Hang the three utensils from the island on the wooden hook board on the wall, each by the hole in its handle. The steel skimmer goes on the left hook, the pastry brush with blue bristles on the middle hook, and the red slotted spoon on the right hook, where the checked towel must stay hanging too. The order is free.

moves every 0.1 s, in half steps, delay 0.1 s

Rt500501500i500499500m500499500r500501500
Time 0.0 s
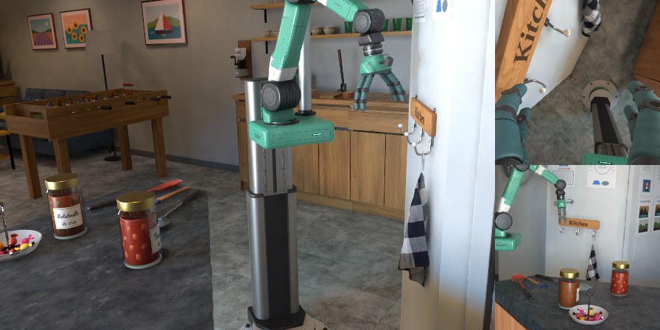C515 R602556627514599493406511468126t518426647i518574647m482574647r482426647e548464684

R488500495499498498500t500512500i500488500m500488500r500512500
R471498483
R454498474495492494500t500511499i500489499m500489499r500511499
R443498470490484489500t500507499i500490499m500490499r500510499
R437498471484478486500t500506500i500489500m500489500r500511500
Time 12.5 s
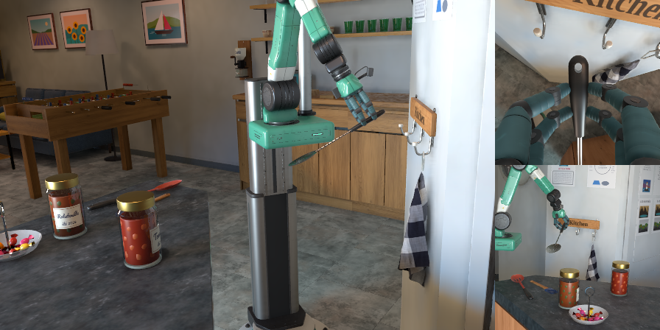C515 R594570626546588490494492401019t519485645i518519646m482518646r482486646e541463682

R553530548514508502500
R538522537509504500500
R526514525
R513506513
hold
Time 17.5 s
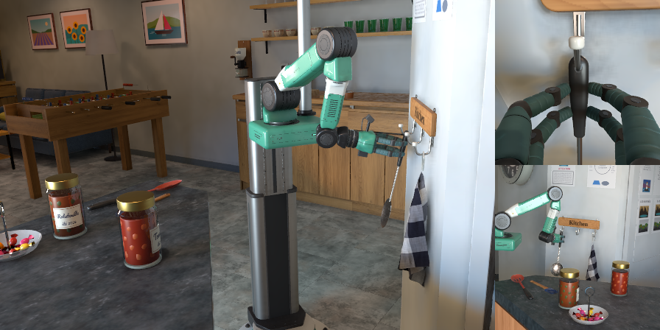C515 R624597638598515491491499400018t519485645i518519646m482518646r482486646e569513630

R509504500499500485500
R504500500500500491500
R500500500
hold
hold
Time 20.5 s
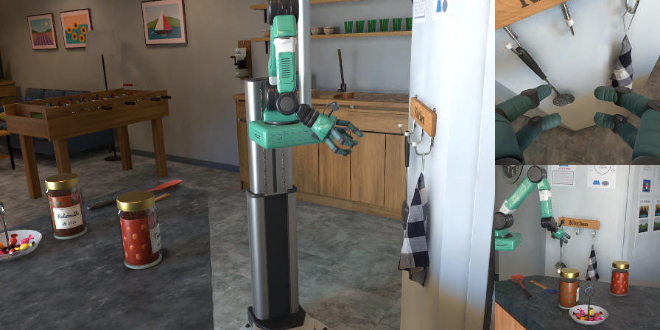C515 R575586615579558483462526411048t519464638i518527631m482527631r482473631e526478650

R400480469519526524500t500510493
R395482469518528522500t500507497m500498500
R394484470517528521500t500497503i500494498m500494498r500506498
R391486469516530519500t500493503i500499500m500499500r500501500
R390488472514530515500t500502499i500501500
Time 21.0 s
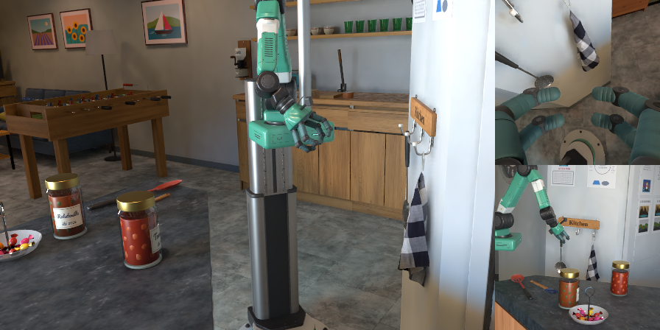C515 R550583607563574476439528426036t519471633i518523630m482523630r482477630e519472660

R391490474512530512500m500502501r500498501
R387490475511532508500
R389490479506532504500
R390492481501532502500
R388496482499532498500
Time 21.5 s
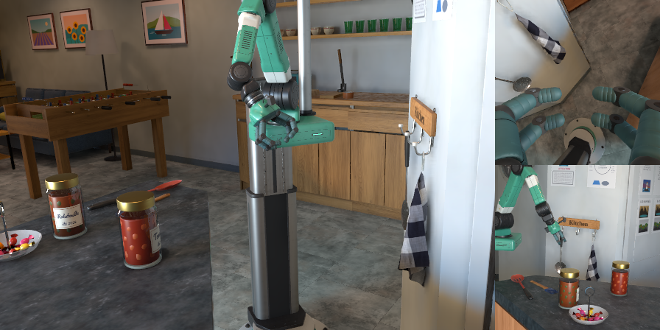C515 R520580600550580467419529449035t519475631i518525630m482524630r482475630e510471664

R386498483497532495500
R385498483495532494500
R386498485495532494500
R389500488497532495500
R386502487499532494500
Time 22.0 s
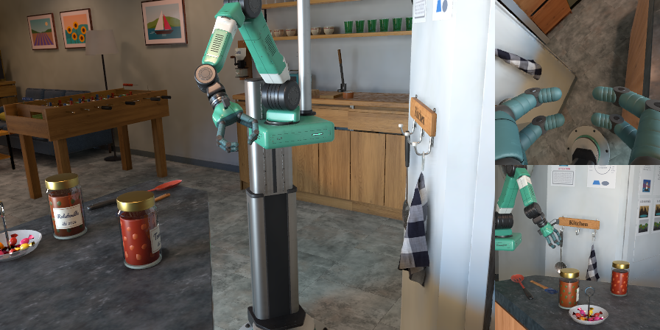C515 R490579596542577452409533473035t519475631i518525630m482524630r482475631e497474666

R386504487502532495500
R387504489505530497500
R386506492509530500500
R385508492510532502500
R386510494512532501500
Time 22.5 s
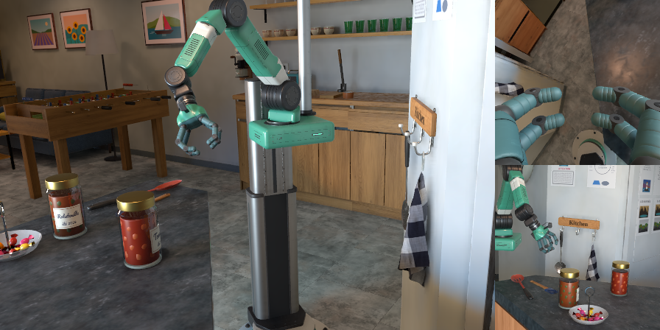C515 R457581592528579445407536503035t519475631i518525630m482524630r482475631e482482665

R388510495513532503500
R388512495514534506500
R389514497515534508500
R389518497518534509500
R390522499519534511500
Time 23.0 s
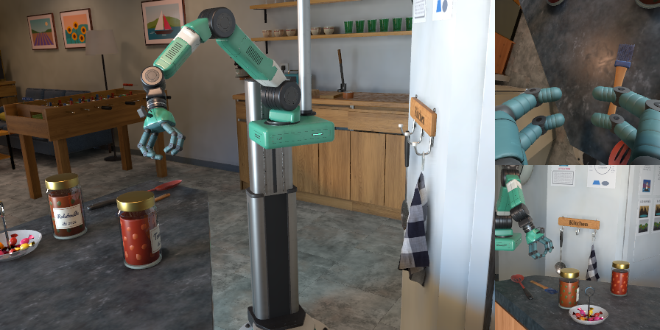C515 R427584592509587451411529535035t519475631i518525630m482524630r482475631e472491663

R395524501518534513500
R401526502518534513500
R405528502517534516500
R410534502517532516500
R412540503517530516500
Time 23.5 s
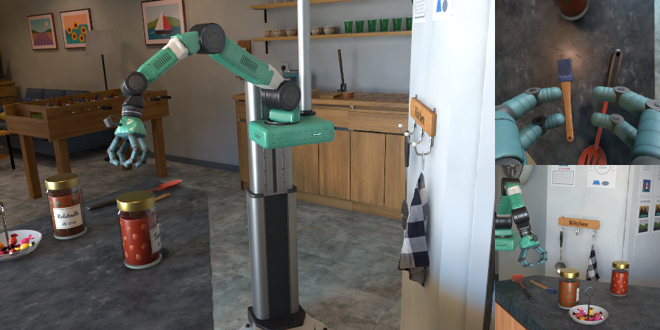C515 R400592593485593466423511563035t519475631i518525630m482525630r482475631e464504657

R425546506513524513500
R438548506508518512500
R458546505504510509500
R477540503503504505500
R491526500
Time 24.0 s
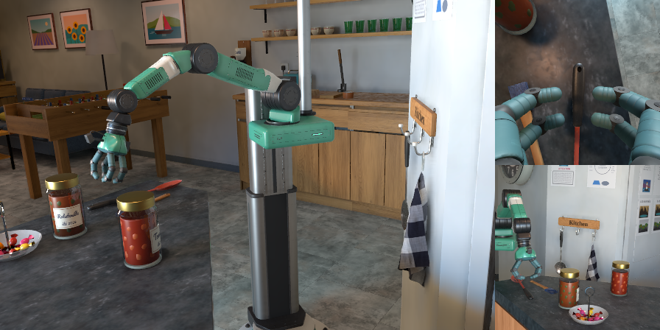C515 R385603594474593476432500574035t519475631i518525630m482525630r482475631e458518653

hold
hold
hold
hold
R502518499500504500500
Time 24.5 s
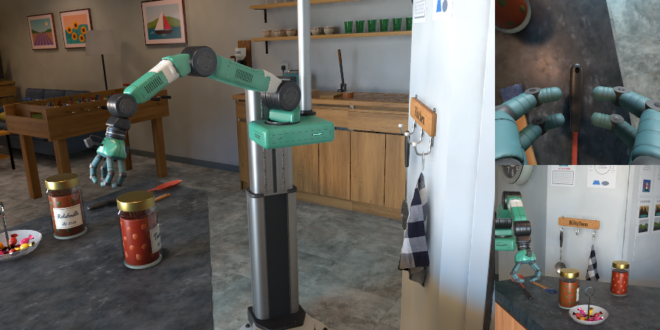C515 R385605594473593476432500574035t519475631i518525630m482525630r482475631e457518652

R504538498500508500500
R504546498500508500500
R504540498500506500500
R502532499
R500530500
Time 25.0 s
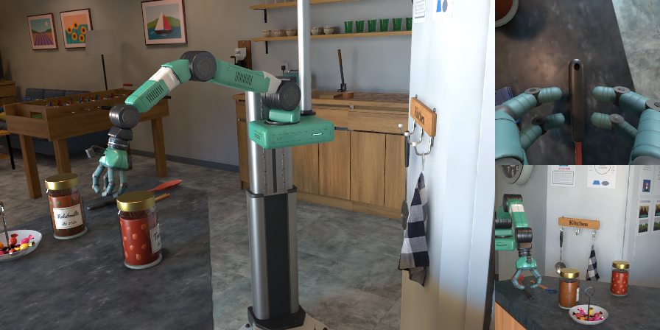C515 R386614594472593477437500577035t519475631i518525630m482525630r482475631e457523650

R498526501
R500518500
R501510502
R500504500
hold
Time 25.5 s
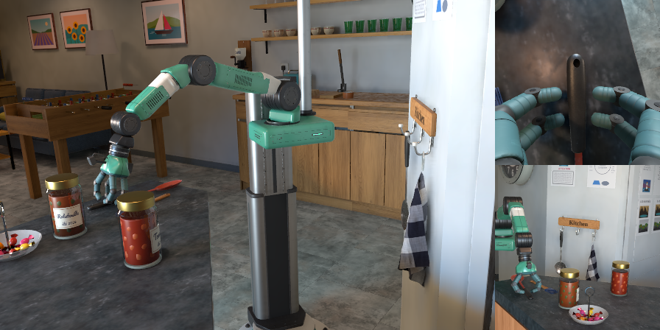C515 R386618594472593477436500577035t519475631i518525630m482525630r482475631e456525650

Rt500505500i500496500m500495500r500505500
hold
Rt500505500i500496500m500495500r500505500
Rt500503500i500496500m500495500r500505500
Ri500496500m500495500r500505500
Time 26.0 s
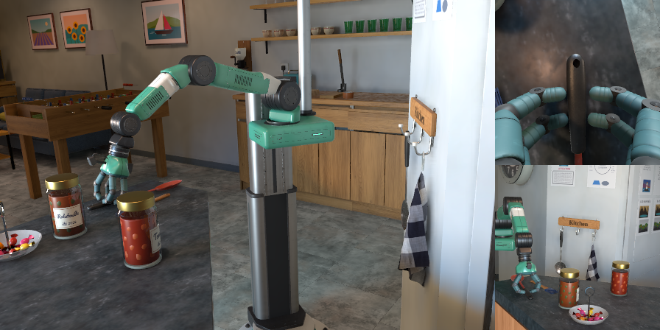C515 R386618594472593477436500577026t519480631i518521630m482520630r482480630e456525650

Rt500502500i500496500m500495500r500505500
Rt500503500i500496501m500501500r500500499
Rt500504500i500496501m500501500r500499500
Rt500504500i500495500
Rt500504500i500495500
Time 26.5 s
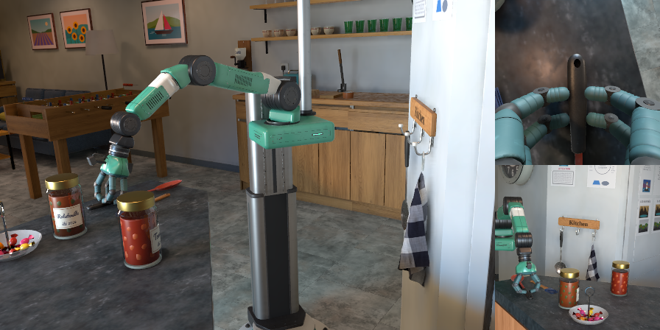C515 R386618594472593477436500577014t519485631i518515631m482519631r482482631e456525650

Rt500503500i500495500
Rt500498500i500495500
Ri500495500
Ri500495500
Ri500495500
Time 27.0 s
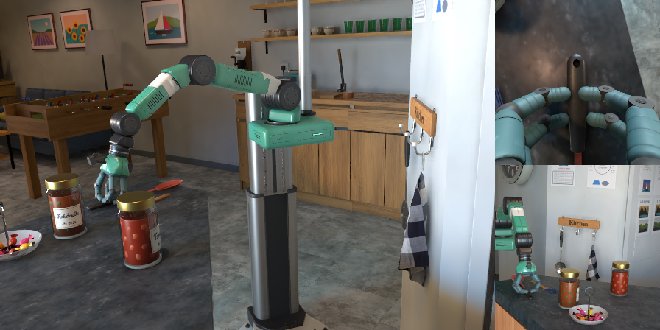C515 R386618594472593477436500577008t519484631i518509631m482519631r482481631e456525650

Rt500504498i500496497m500494497r500506497
Rt500510495i500489492m500485492r500516492
Rt500515491i500483486m500478486r500523486
Rt500512492i500484487m500478486r500523485
Rt500508495i500487491m500480488r500520488
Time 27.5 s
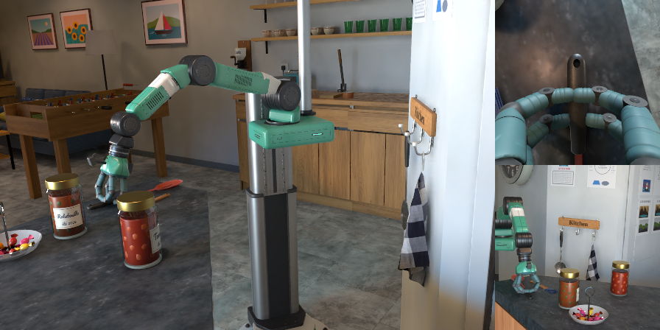C515 R386618594472593477437500577000t519491627i518502627m482516629r482485629e456525650

Rt500503498i500493495m500486493r500514493
Rt500499501i500498499m500492497r500508497
Rt500495503i500505502m500498500r500501500
Rt500495502m500499499
Rm500498499
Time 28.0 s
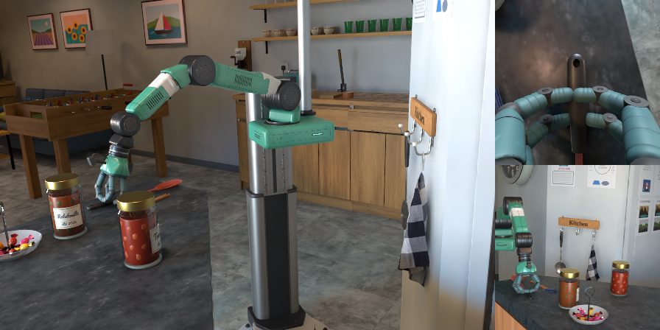C515 R386618594472593477436500577000t519488629i518504628m482517630r482483630e456525650

Rt500504497i500494496m500489494r500511494
Rt500511494i500485490m500481489r500519489
Rt500513492i500482487m500477486r500523486
Rt500508495i500488492m500480488r500520488
Rt500503499i500493496m500486493r500514493
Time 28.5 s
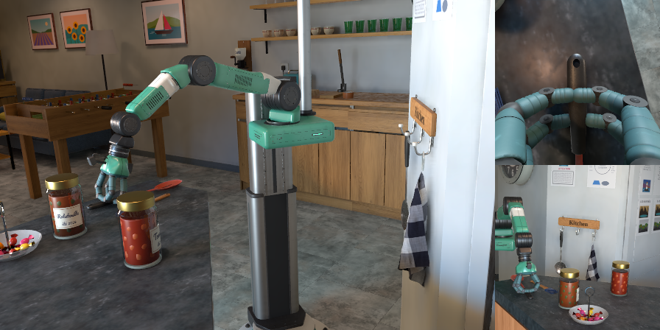C515 R386618594472593477436500577000t519491627i518502626m482516629r482485629e456525650

Rt500499501i500499499m500492496r500508496
Rt500494503i500505503m500498500r500501500
Ri500506503m500499500
Ri500505502
Rt500505498i500494496m500489495r500511495
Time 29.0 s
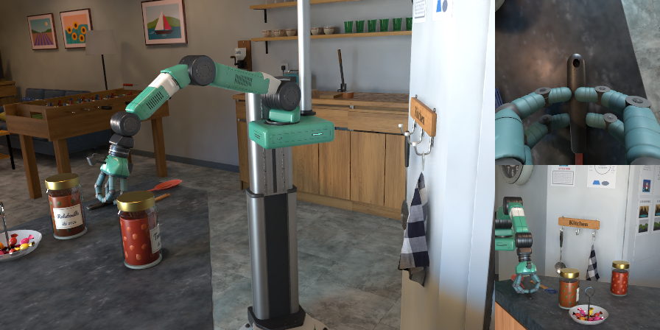C515 R386618594472593477436500577006t519485630i518507629m482517630r482483630e456525650

Rt500511493i500485489m500481489r500519489
Rt500514491i500482486m500477485r500523485
Rt500508495i500488492m500480488r500520488
Rt500503499i500494496m500486492r500514492
Rt500499501i500499499m500492496r500508496
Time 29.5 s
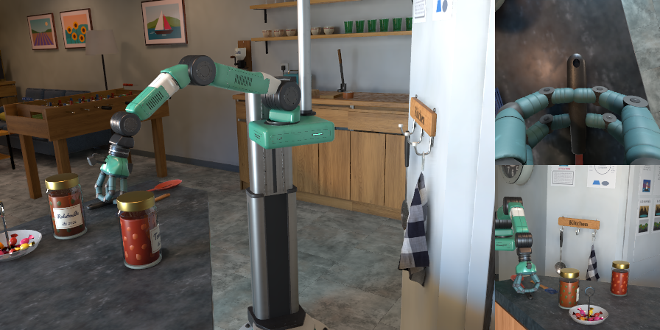C515 R386618594472593477436500577000t519491627i518502626m482516630r482484629e456525650

Rt500494503i500505503m500498500r500502500
Ri500506503m500499500r500501500
hold
Rt500505497i500494496m500489494r500510494
Rt500511493i500485489m500481488r500519488
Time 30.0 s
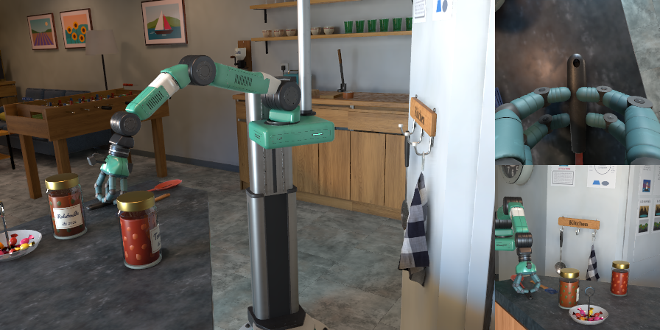C515 R386618594472593477436500577006t519485629i518507629m482517630r482483630e456525650

Rt500514492i500481486m500477485r500523485
Rt499508496i500488492m500480488r500520488
Rt499503499i500494496m500486493r500514493
Rt500499501i500499500m500492497r500508497
Rt500494503i500505503m500498500r500502500
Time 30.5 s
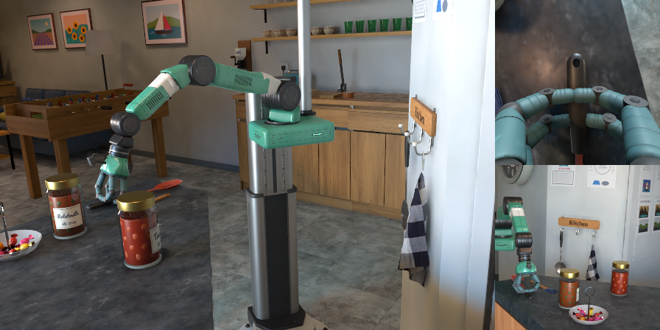C515 R386618594472593477436500577000t518490627i518502626m482516629r482484629e456525650

Ri500506503m500499500r500501500
R500494500
R500486500t500504498i500494496m500489495r500511495
R503476501t500511494i500485489m500481489r500519489
R504470504t500514492i500481486m500477485r500523485
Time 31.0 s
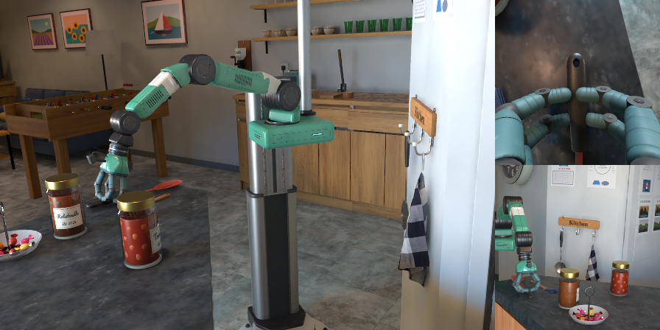C515 R386616594472593477436500577000t518488628i518504627m482516630r482484630e456525650

R508460507t500510494i500487490m500478486r500522486
R512452510i500486490
R518450513
R518456513
R511474508i500485489
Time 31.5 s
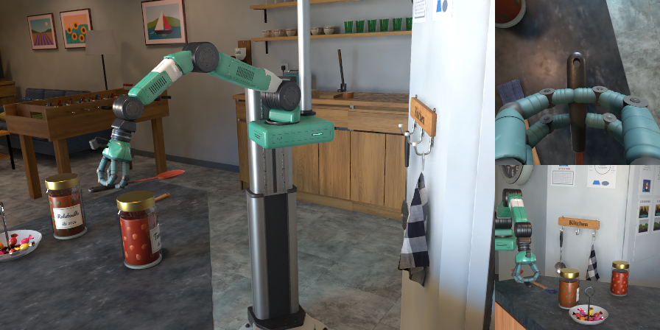C515 R389604596472593477436500577000t518491626i518502626m482516630r482485629e460513653

R504492503t500509495
hold
Rt500507496i500488491m500480488r500519488
Rt500503498i500493495m500486492r500514492
Rt500498501i500499499m500492496r500508496
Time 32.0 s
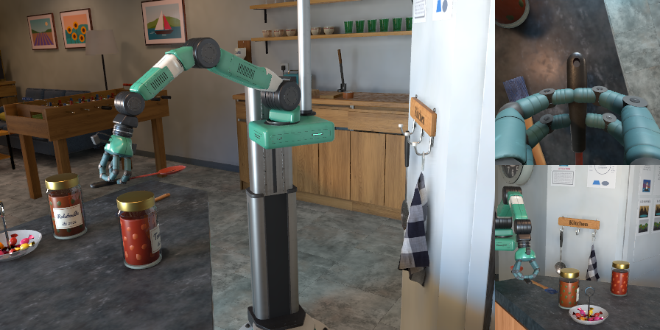C515 R390603597472593477436500577000t518491627i518502626m482516630r482485630e460512654

Rt500494502i500505502m500498499r500501499
Rt500495503i500506503m500499500r500501500
R504496500t500500501i500499500m500493497r500507497
R515482495499500498500t500508496i500489493m500484490r500517490
R529468486498496496500t500513492i500483488m500477485r500523485
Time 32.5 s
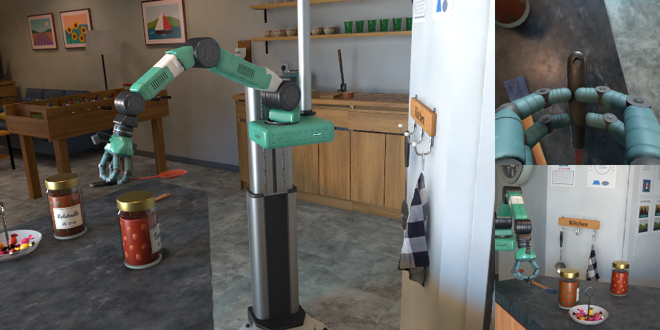C515 R391602596472593477436500577000t518489628i518502626m482516630r482484630e461510654

R541458475494488492500
R551456468491482487500i500487491
R556458464487476482500t501509495
R556460461484472481500t501509496i500486491
R558464460481470480500
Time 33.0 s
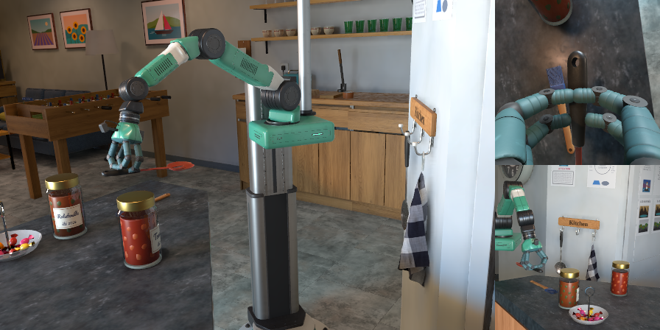C515 R404591588488593465425515565000t519491626i518502626m482516630r482484630e465504655

R560466459480468483500i500486490
R565468459479468484500t500505498i500491494m500483490r500517490
R569470459479468486500t499500500i500497498m500489494r500511494
R573470459480468487500t500496502i500503501m500495498r500505498
R578470459479466488500t500494503i500506503m500499499r500501499
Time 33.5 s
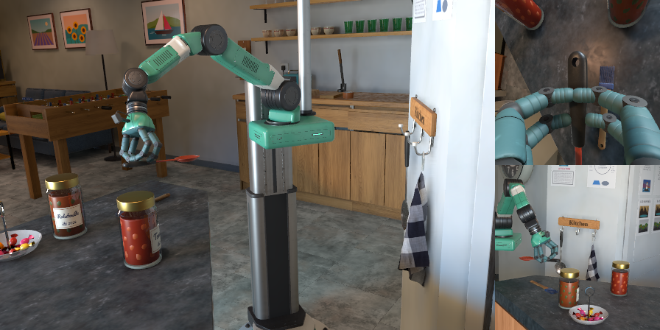C515 R422583577512585449414535537000t518489628i518501626m482516630r482484630e468501655

R584472458478466491500t500496502
R590474457479466493500t500501499i500501500m500494496r500506496
R599476457482466495500t500510495i500488493m500484492r500516492
R602476458484466499500t500516491i500480486m500479487r500521487
R606478461486466503500t500502503i500502504m500499504r500501504
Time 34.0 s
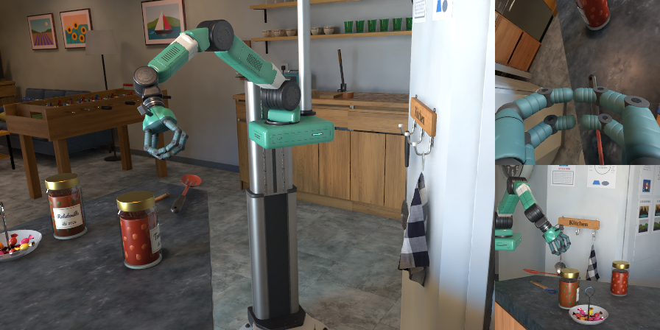C515 R448575565534574442409542502000t519490627i518502627m482507625r482494625e474498651

R606480466488466504500m500501505r500499505
R611482467489466505500t500500503i500503503m500500505r500500505
R579488479493476504500t500503501m500497502r500503502
R534496492t500504500m500496501
R503500501500498500500t500502498i500498499m500497498r500503498
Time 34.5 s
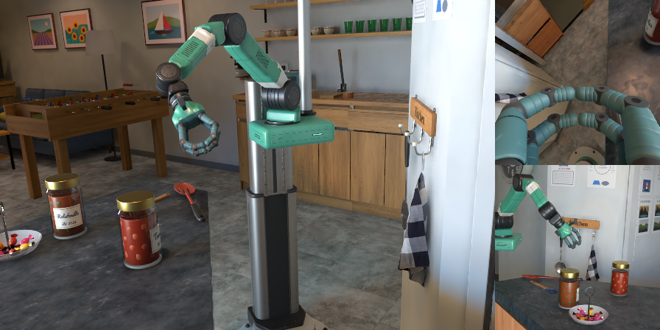C515 R469572559544571445410538479000t519491631i518505630m482507631r482493631e483494648

Rt500508494i500488492m500487491r500513491
Rt500504497i500492496m500492495r500509495
R500500500t500501499i500497499m500497498r500504498
Rt500493506i500504504m500504506r500496506
R500500500t500475516i500528518m500526517r500474517
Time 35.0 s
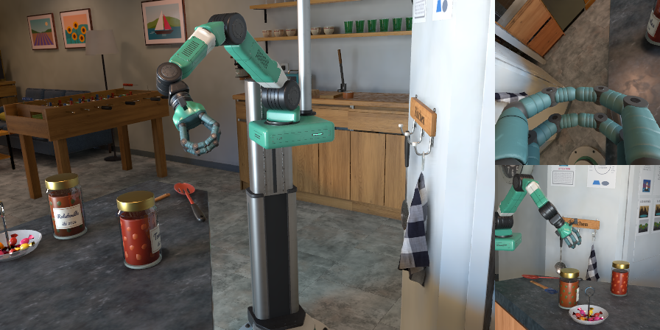C515 R469572559544571446410538478000t519491631i518505631m482507632r482494632e483494648

Rt500450518i500548520m500545518r500453518
Rt500445510i500562511m500557510r500443510
Rt500459501i500544501m500542501r500458501
Rt500480497i500524496
Rt500492498i500511497m500513497r500488497
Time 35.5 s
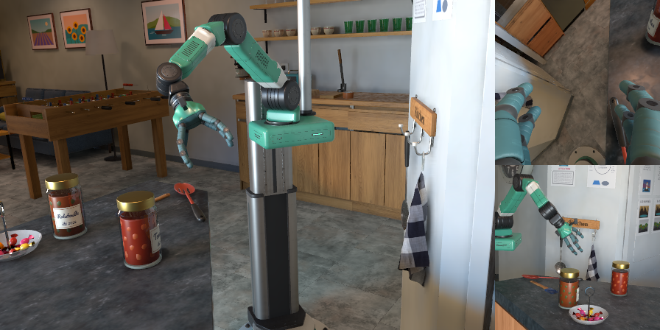C515 R469572559544572446410538478125t519428648i518569648m482567648r482433648e483494648

Ri500505498
Ri500503499m500504499
R498504501501500502500t500509501i500492500m500491500r500508500
R495514503508498507500t500514500i500488500m500488500r500512500
R492526502515496513500i500488500m500489500r500511500
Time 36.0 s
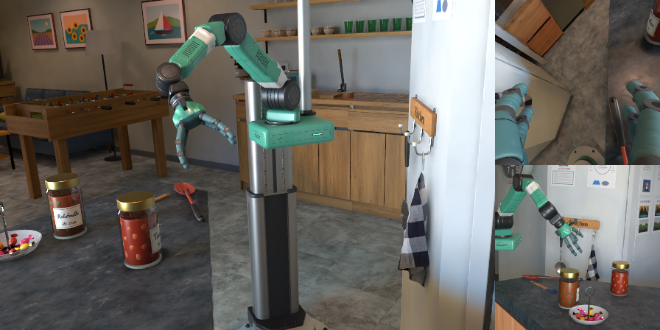C515 R469572559543572446410538479123t519431647i518569647m482568647r482432647e483494648

R490534503520494517500t500508499i500489499m500490499r500510499
R488538504521494521500t500505500i500489500m500489500r500511500
R488538504521494521500t500505500i500489500m500489500r500511500
R488536504521494521500t500505500i500488500m500488500r500512500
R487538504521494521500t500507500i500488500m500488500r500511500
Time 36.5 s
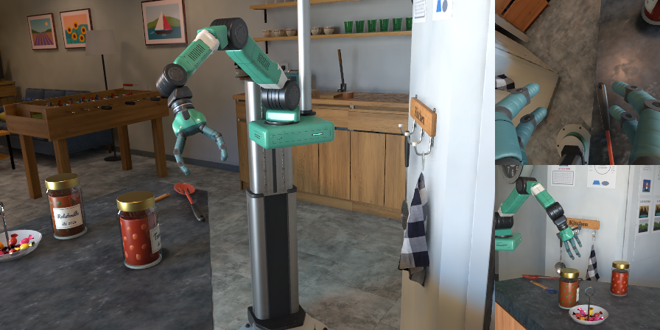C515 R465583561531588464405525479089t519445647i518549647m482549647r482451647e485499642

R488538504521496521500t500508500i500488500m500488500r500512500
R488538504521496521500t500509500i500488500m500488500r500512500
R488540504521494521500t500509500i500488500m500488500r500512500
R488540504521494521500t500509500i500489500m500489500r500511500
R488540504521494521500t500509500i500495500m500495500r500505500
